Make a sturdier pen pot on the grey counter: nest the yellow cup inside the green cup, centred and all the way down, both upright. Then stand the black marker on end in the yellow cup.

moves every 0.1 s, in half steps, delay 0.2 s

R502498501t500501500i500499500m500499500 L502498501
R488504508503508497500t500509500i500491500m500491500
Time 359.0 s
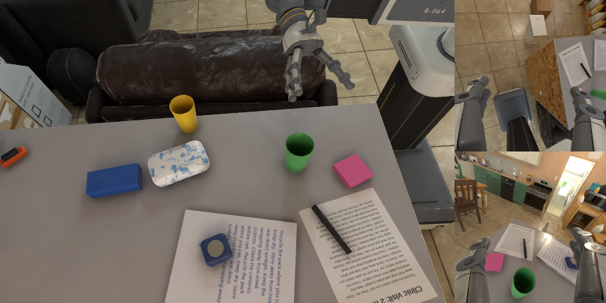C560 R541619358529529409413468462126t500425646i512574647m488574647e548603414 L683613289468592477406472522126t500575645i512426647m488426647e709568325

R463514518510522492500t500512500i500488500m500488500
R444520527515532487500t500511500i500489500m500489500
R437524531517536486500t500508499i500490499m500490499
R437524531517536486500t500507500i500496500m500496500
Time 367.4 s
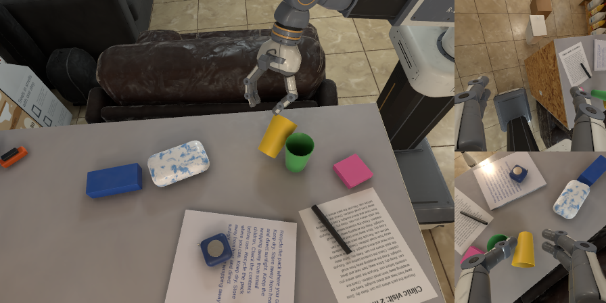C560 R514636362475588461415499552039t500470645i512527646m488527646e552588392 L683613289468592477406472522126t500575645i512426647m488426647e709568325

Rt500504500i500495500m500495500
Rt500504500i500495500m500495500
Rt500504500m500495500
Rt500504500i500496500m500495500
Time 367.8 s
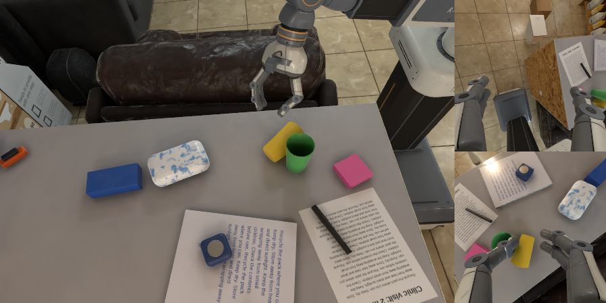C560 R515636361476588460414500551032t500474645i512523646m488523646e554588391 L683613289468592477406472522126t500575645i512426647m488426647e709568325

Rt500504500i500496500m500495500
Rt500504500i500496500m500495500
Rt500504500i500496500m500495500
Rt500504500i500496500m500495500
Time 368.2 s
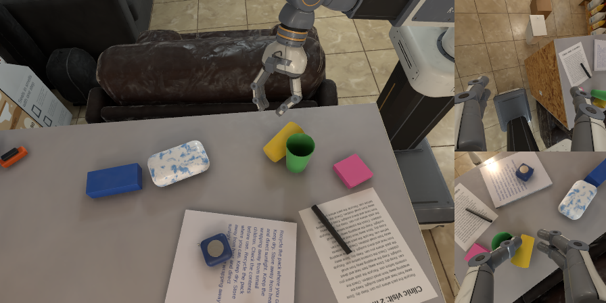C560 R515636361477589460414500551022t500479645i512518646m488517647e553588391 L683613289468592477406472522126t500575645i512426647m488426647e709568325

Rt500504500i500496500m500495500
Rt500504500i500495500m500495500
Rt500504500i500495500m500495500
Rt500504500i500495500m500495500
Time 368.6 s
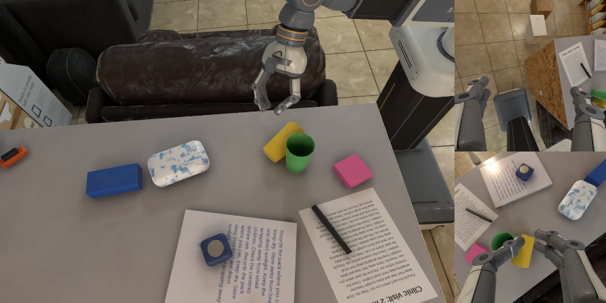C560 R515636361477589460414500551012t500483645i512514646m488512647e553588391 L683613289468592477406472522126t500575645i512426647m488426647e709568325

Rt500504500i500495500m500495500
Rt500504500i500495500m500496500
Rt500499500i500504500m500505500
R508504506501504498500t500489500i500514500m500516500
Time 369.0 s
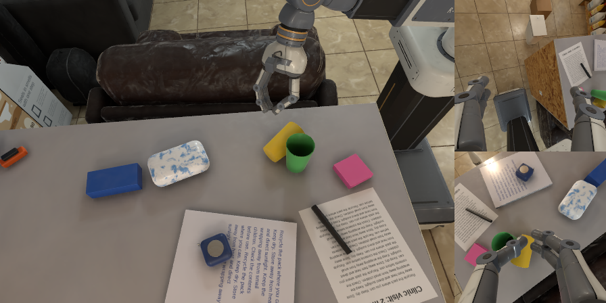C560 R515636361477589460414500551002t500488645i512509647m488506647e553588391 L683613289468592477406472522126t500575645i512426647m488426647e709568325

R516514512502508496500t500480500i500519500m500522500
R522522515501510494500t500475500i500525500m500525500
R521524516502510492500t500472500i500525501m500528500
R521524516502510492500t500474500i500529500m500529500
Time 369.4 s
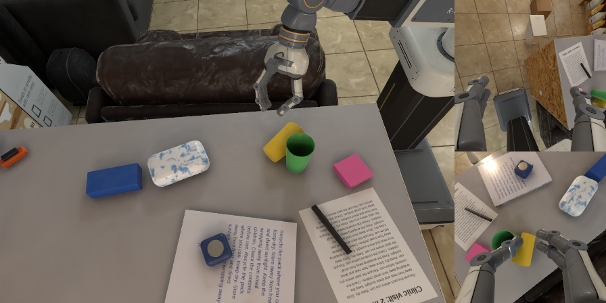C560 R518639363477589461416502555035t500472645i512524647m488524647e556590392 L683613289468592477406472522126t500575645i512426647m488426647e709568325

R521524516502510492500
R521524516502510492500
R521522516502510492500
R521522516502510492500
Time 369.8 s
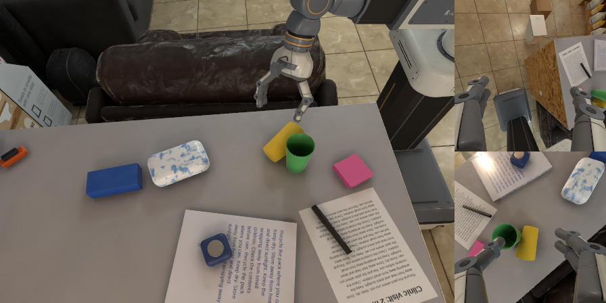C560 R521644366479591463420506560085t500448646i512550647m488550647e558593393 L683613289468592477406472522126t500575645i512426647m488426647e709568325

R521524516502510492500
R521524516502510492500
R521524516502510492500
R521522516502510492500
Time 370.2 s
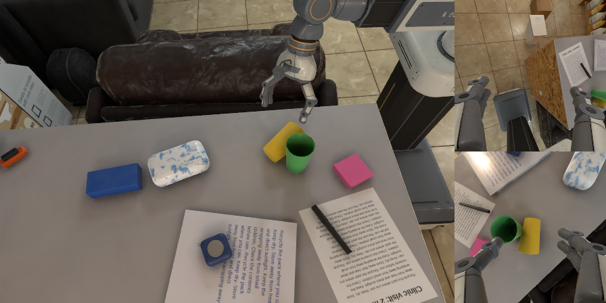C560 R525649369482592466425509565089t500446646i512553647m488553647e560596395 L683613289468592477406472522126t500575645i512426647m488426647e709568325

R521524516502510492500
R521524516502510492500
R521524516503510493500
R521522516503510493500
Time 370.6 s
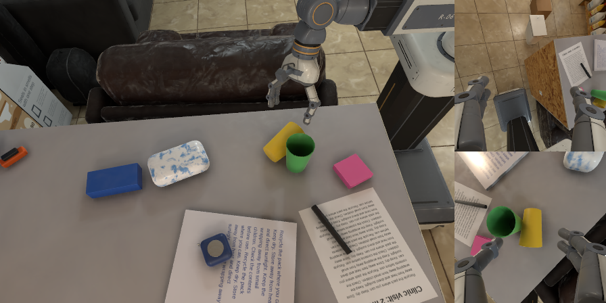C560 R529654372485593468430513570089t500446646i512553647m488553647e563600396 L683613289468592477406472522126t500575645i512426647m488426647e709568325

R522524515502510492500
R519524515502508492500
R519522515501508494500
R515514511500506496500
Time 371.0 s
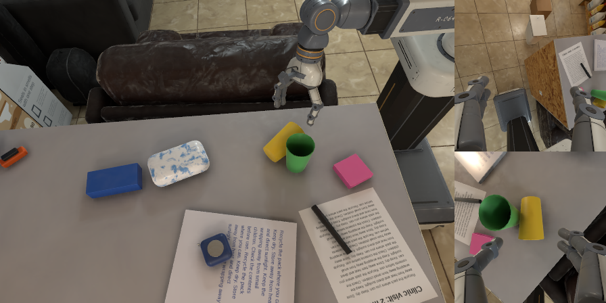C560 R533659375488595470436516575089t500446646i512553647m488553647e565604398 L683613289468592477406472522126t500575645i512426647m488426647e709568325

hold
hold
hold
R498528495503500499500
R494560489
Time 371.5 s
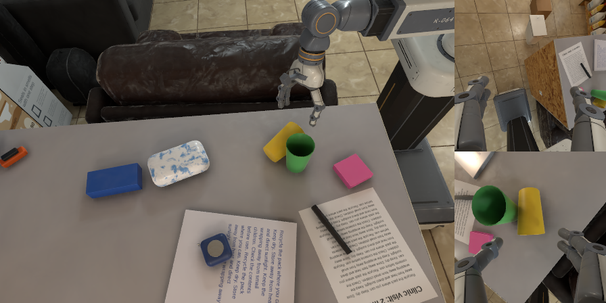C560 R535662377489595470439517577089t500446646i512553647m488553647e567606399 L683613289468592477406472522126t500575645i512426647m488426647e709568325

R492578483
R492574483
R494564484
R498550486
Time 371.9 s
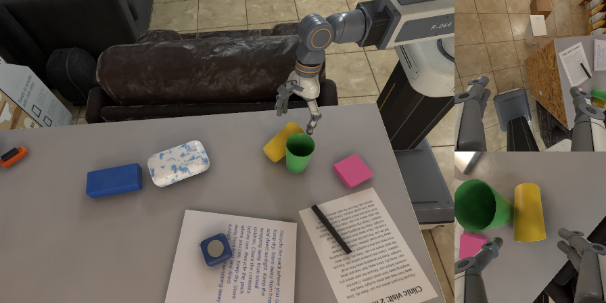C560 R534672375490595471439517577089t500446646i512553647m488553647e565614397 L683613289468592477406472522126t500575645i512426647m488426647e709568325

R500526491
hold
R502498501
hold
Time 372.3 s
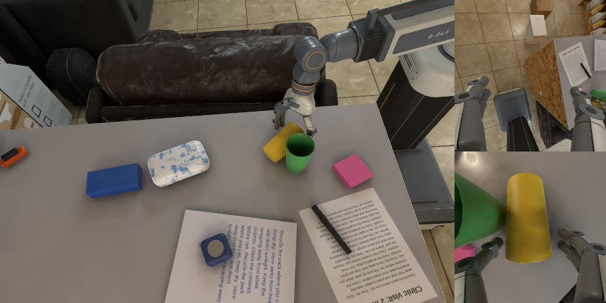C560 R533683372490595471439517577089t500446646i512553647m488553647e564622395 L683613289468592477406472522126t500575645i512426647m488426647e709568325

hold
Rt500508500i500495500m500496500
hold
Rm500496500
Rt500501500i500495500m500496500
Ri500495500m500496500
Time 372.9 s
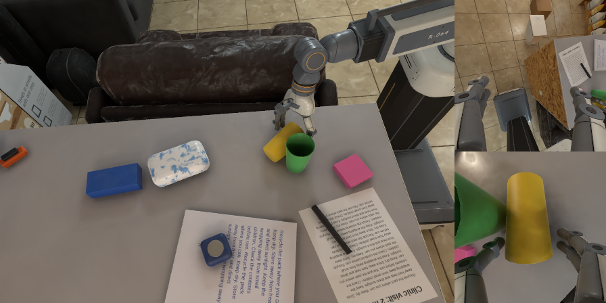C560 R533683372490595471439517577081t500452646i512550647m488551647e564622395 L683613289468592477406472522126t500575645i512426647m488426647e709568325

Ri500495500m500496500
Rt500502500i500495500m500495500
Rt500503500i500495500m500495500
Ri500495500m500495500
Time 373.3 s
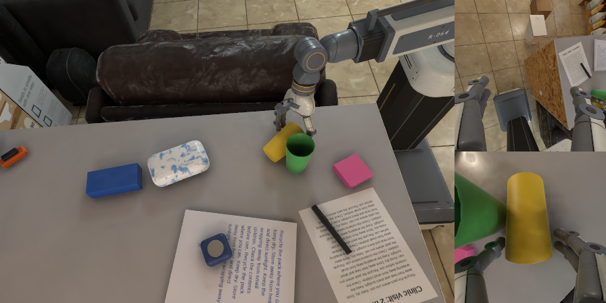C560 R533683372490595471439517577076t500453646i512545647m488546647e564622395 L683613289468592477406472522126t500575645i512426647m488426647e709568325

Rt500503500i500495500m500495500
Rt500504500i500495500m500495500
Rt500499500i500500499m500495500
Rt500501500i500499500m500499500
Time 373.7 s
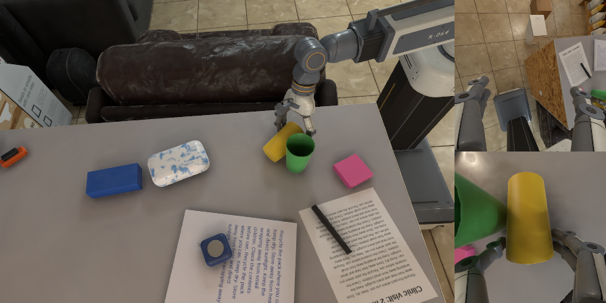C560 R533683372490595471439517577067t500455646i512539647m488540647e564622395 L683613289468592477406472522126t500575645i512426647m488426647e709568325

Rt500506499i500496499m500496499
Rt500513499i500491499m500493499
Rt500515499i500489499m500490499
R497486507t500514499
R488468516t500515499i500488499m500488499
R481454522504494500500t500514498
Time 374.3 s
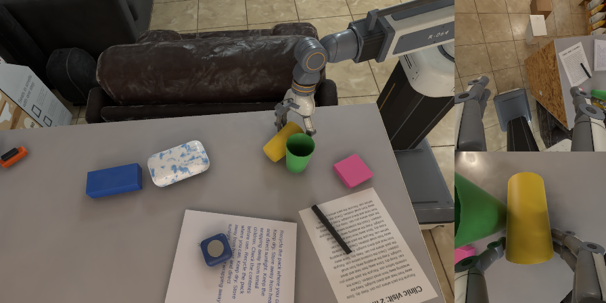C560 R533683372490595471439517577065t500457645i512539646m488539647e564622395 L683613289468592477406472522126t500575645i512426647m488426647e709568325

R478450523515486500500
R477452520526478501500
R479452517530476501500
R480452515531474499500
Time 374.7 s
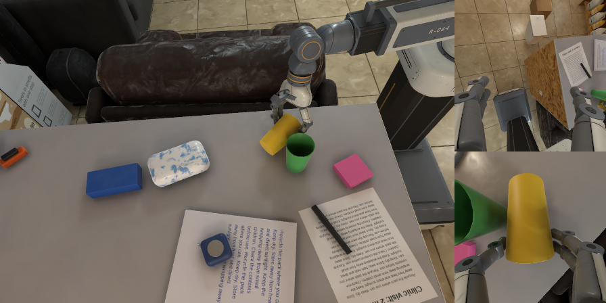C560 R530676375491596475436514575064t500458645i512539647m488539647e560616396 L683613290468592477406472522126t500575645i512426647m488426647e709568325

R482452511531474499500
R481452507530474501500
R483450503530474501500
R484450501530474501500
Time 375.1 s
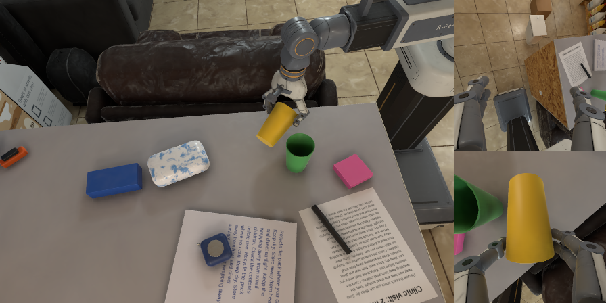C560 R526667379494600494423499564064t500458645i512538647m488539647e554607389 L683613289468592477406472522126t500575645i512426647m488426647e709568325

R486450498530474501500
R487450494530476501500
R490450493530476501500
R491452491530474501500
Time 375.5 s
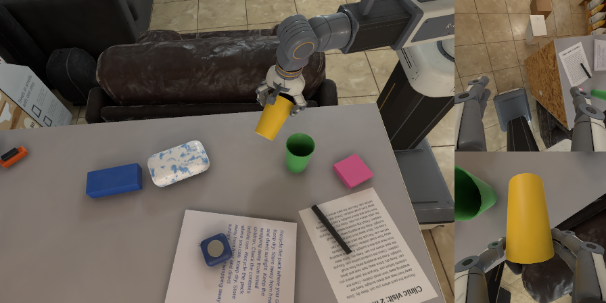C560 R522658379492599514413487548064t500457645i512538647m488539647e550600379 L683613289468592477406472522126t500575645i512426647m488426647e709568325

R492452490530474501500
R495454487531474499500
R499456484530474501500
R505460480530474501500
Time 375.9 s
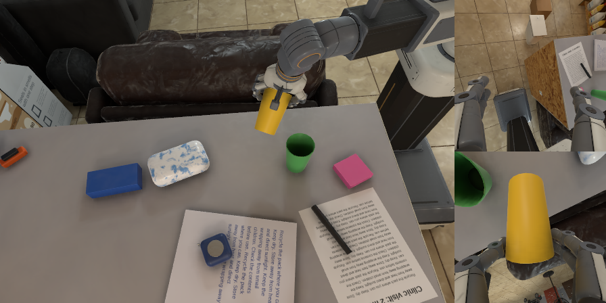C560 R519648378488594533406478528064t500457645i512538647m488539647e549595369 L683613289468592477406472522126t500575645i512426647m488426647e709568325

R508464477530476501500
R514470474530476501500
R517476473530474501500
R518482471530474501500
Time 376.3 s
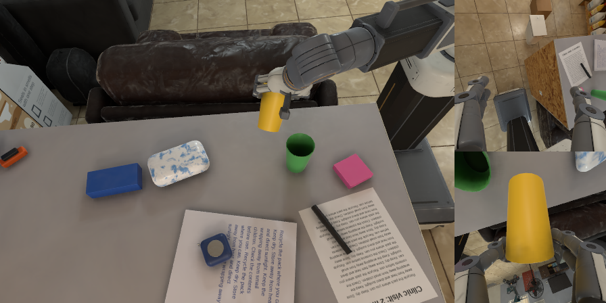C560 R519640375481585549403475506064t500457645i512538647m488539647e553593357 L683613289468592477406472522126t500575645i512426647m488426647e709568325

R518488471530474501500
R521492470530474501500
R523494469530474501500
R522494466530476501500
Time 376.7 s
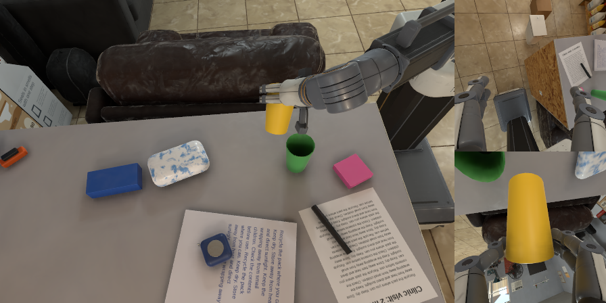C560 R522636369470573561404476483064t500457645i512538647m488539647e560595347 L683613289468592477406472522126t500575645i512426647m488426647e709568325

R522498466530476501500
R524500467530474501500
R526502468531474499500
R526504468530474501500
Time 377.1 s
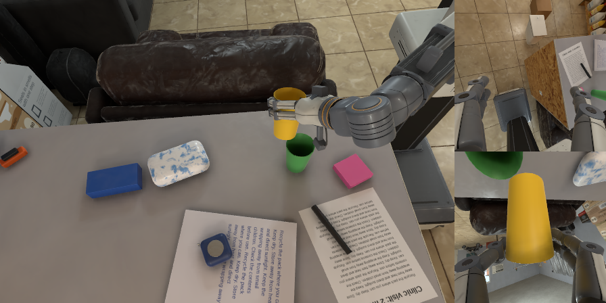C560 R526636362459559569409481462064t500457645i512538647m488539647e569602338 L683613289468592477406472522126t500575645i512426647m488426647e709568325

R526506468530474501500
R528506467529476500500
R533508467527478499500
R529506476520484500500
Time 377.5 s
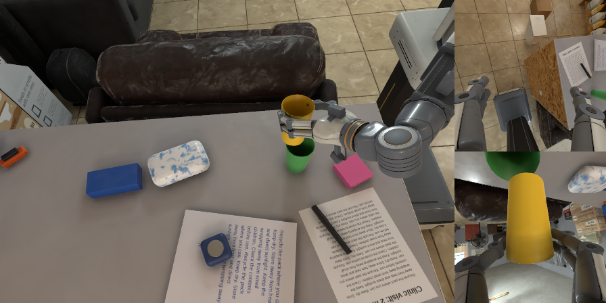C560 R530637356446544571418491443064t500458645i512538647m488539647e580610331 L683613289468592477406472522126t500575645i512426647m488426647e709568325

R517502488
R505498498
hold
R501498503
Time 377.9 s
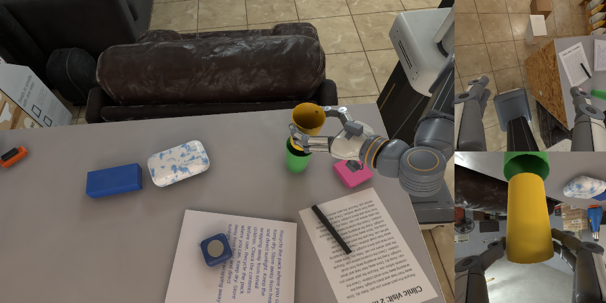C560 R535638350438534570425500434064t500458645i512538647m488539647e588616328 L683613289468592477406472522126t500575645i512426647m488426647e709568325

hold
hold
R501498503
hold
R501498503
R501498503
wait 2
R502516501497500501500
R503538499497500503500
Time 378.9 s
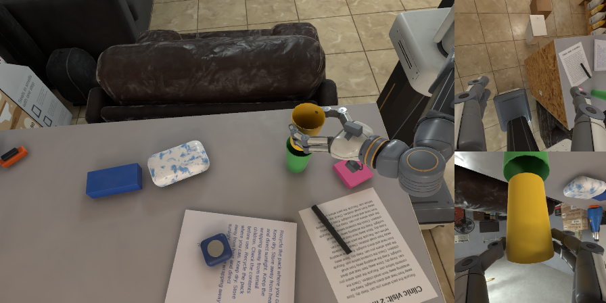C560 R535638351438534570425500434064t500458645i512538647m488539647e588616328 L683613289468592477406472522126t500575645i512426647m488426647e709568325

R504560502
R504568502
R501564503
R502554501
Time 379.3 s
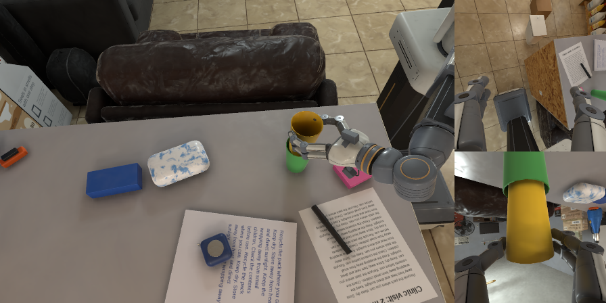C560 R535647350437534570425498434064t500458645i512538647m488539647e588622328 L683613289468592477406472522126t500575645i512426647m488426647e709568325

R502540501
R502530501
R502516501
R501506503497500501500
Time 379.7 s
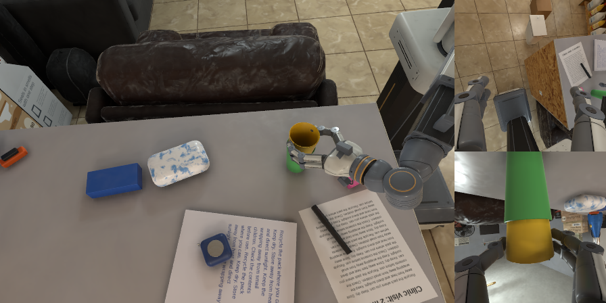C560 R535658350437534570425498434064t500458645i512538647m488539647e588631328 L683613289468592477406472522126t500575645i512426647m488426647e709568325

hold
hold
hold
Rt500511500i500490499m500490499
Rt500501503i500501502m500501502
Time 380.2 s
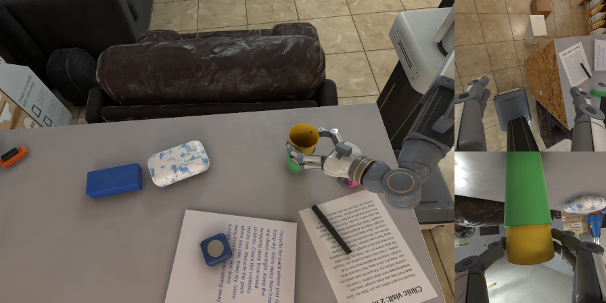C560 R535659351437534570425497434064t500458645i512538647m488539647e588633328 L683613289468592477406472522126t500575645i512426647m488426647e709568325

Rt500483504i500515503m500515503
Rt500473501i500531501m500531500
Rt500471498m500527499
Rt500482497
R502496501t500491498i500511498m500510498
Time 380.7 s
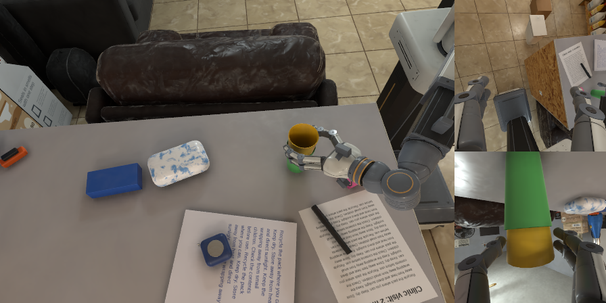C560 R535659351437535570425497434102t500439649i512558650m488559650e588633328 L683613289468592477406472522126t500575645i512426647m488426647e709568325

Rt500495498i500506498
Rt500496499
hold
R509486489t500509500i500492500m500492500
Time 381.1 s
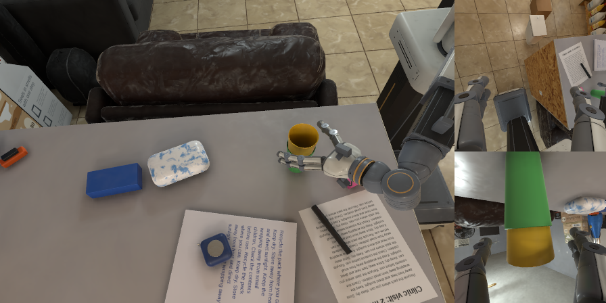C560 R535659350437535570425497434126t500426646i512573647m488573647e588633328 L683613289468592477406472522126t500575645i512426647m488426647e709568325

R527468466499500497500t500513500i500488500m500488500
R537460449492500494500i500488500
R538468442480502486500t500509499i500490499m500490499
R530484444472504478500t500507500i500489500m500490500
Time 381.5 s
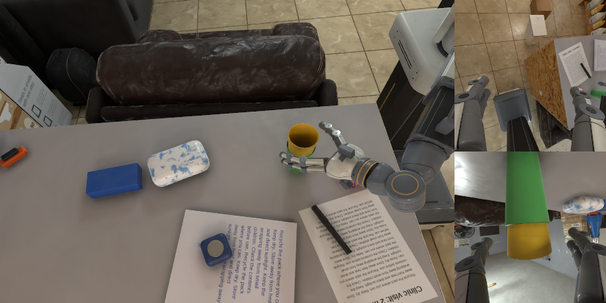C560 R537657348437535570425498434118t500432646i512567647m488567648e589631326 L683613289468592477406472522126t500575645i512426647m488426647e709568325

R527496442470506475500t500507500i500489500m500489500
R522504442470506475500t500506500i500488500m500489500
R521512441469504477500t500507500i500489497m500489499
R520518443469504477500t500507500i500488493m500489495
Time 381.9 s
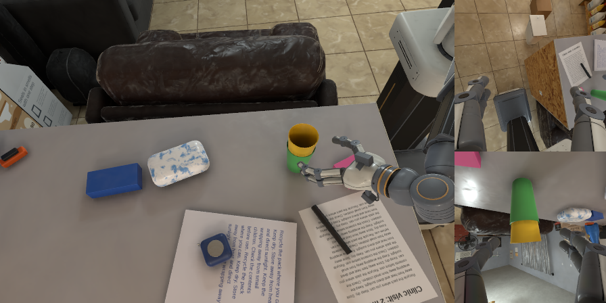C560 R544654336444554564423496436095t500442646i512553647m488555647e591619318 L683613289468592477406472522126t500575645i512426647m488426647e709568325

R519522445469504477500t500508500i500488487m500488490
R516524446469506477500t500508499i500488487m500487485
R515526448469506477500t500509495i500491490m500489488
R515526448469504477500t500509491i500497495m500497493
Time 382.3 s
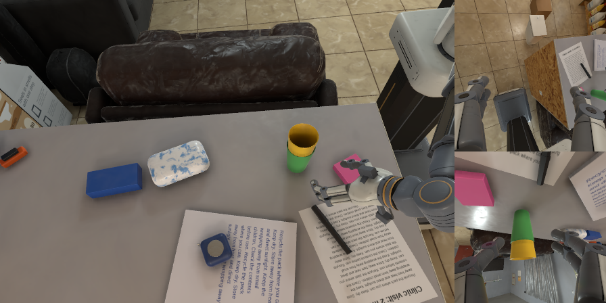C560 R548658323457574552421496439072t500450646i512538640m488540643e588613313 L683613289468592477406472522126t500575645i512426647m488426647e709568325

R515524448469504477500t500510488i500498498m500497497
R516526446467504476500t500512488m500499499
R514526445468504474500t500507499i500497499m500496499
R515526448468504474500t500497504i500499500m500499500
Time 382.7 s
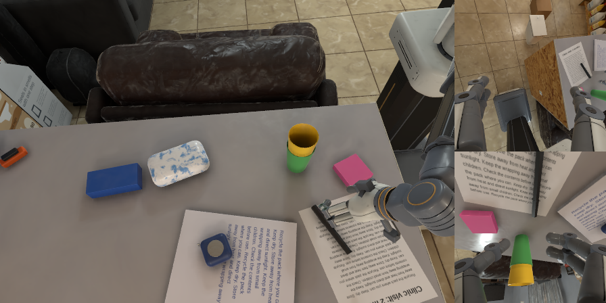C560 R552665310473590534418497444050t500463636i512530631m488531631e581610311 L683613289468592477406472522126t500575645i512426647m488426647e709568325

R515526448469504477500t500498500
R515528448469504477500t500501494
R515528448469504477500t500505493
R512520459475504482500t500501499i500499500m500499500
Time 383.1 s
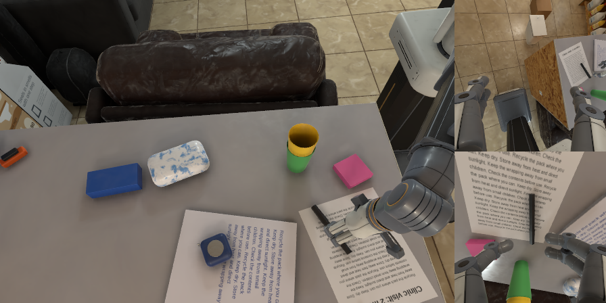C560 R555670300488598517416499446046t500465636i512529630m488529630e577610311 L683613289468592477406472522126t500575645i512426647m488426647e709568325

R507510479484502491500t500503500i500496499m500496499
Rt500502499i500499500m500499500
R501498503498500499500t500502498i500501500m500501500
R501496503t500500499
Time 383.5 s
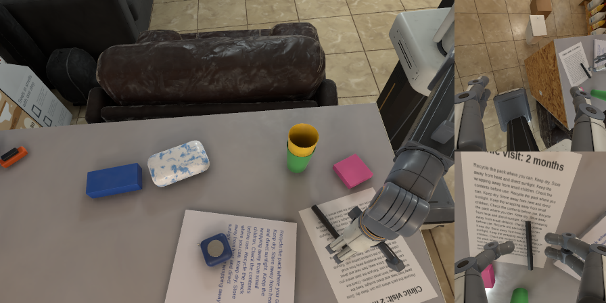C560 R557675291500600501414500448042t500468631i512528630m488528630e572613311 L683613289468592477406472522126t500575645i512426647m488426647e709568325

R501500503t500504500i500496500m500496500
R502522505t500502500i500498500m500498500
R503548508t500504498i500496499m500496499
R503560508500502500500t500500499i500500501m500500501
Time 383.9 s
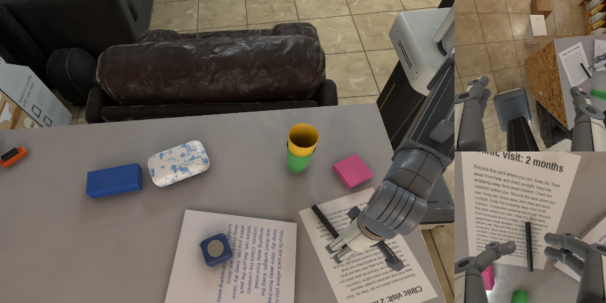C560 R557675291500600500414500449038t500472629i512527630m488527630e572613312 L683613289468592477406472522126t500575645i512426647m488426647e709568325

R503558508t500503499i500498499m500498499
R502546505t500501501i500499501m500499501
R501538503i500498500m500498500
R501530503t500504499i500496499m500496499
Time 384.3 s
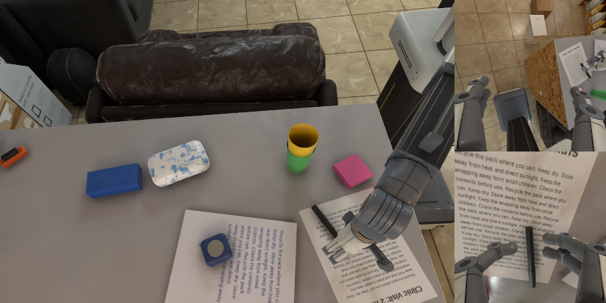C560 R557687293500600500414500449033t500474628i512525630m488525630e572622313 L683613289468592477406472522126t500575645i512426647m488426647e709568325

R501522503t500501500i500499500m500499500
R501510503t500503499i500497499m500497499
R502502501t500499501i500501501m500501501
Ri500502501
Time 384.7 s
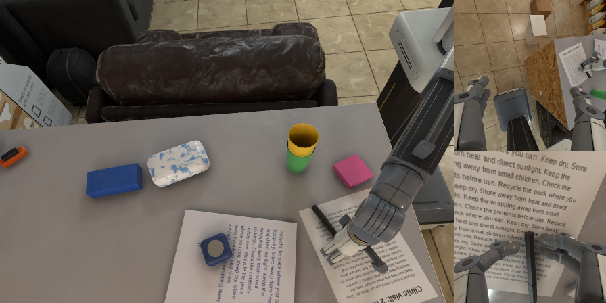C560 R557693293500600500414500449028t500476628i512522630m488522630e572628313 L683613289468592477406472522126t500575645i512426647m488426647e709568325

Rm500502501
Rm500502501
Rt500499501i500503502m500503502
hold
